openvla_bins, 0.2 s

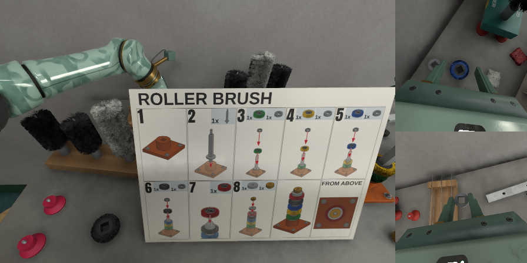R 563 -111 534, -1 8 100, 100 0 1, 32. L -69 -89 593, 50 45 74, 35 68 -65, 68. Base. Head 0 46. Camera 415, 0 -70 -72

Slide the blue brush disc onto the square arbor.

128 128 128 128 128 128 65 129 139 140 128 128 128 157 128 128 128 128 128
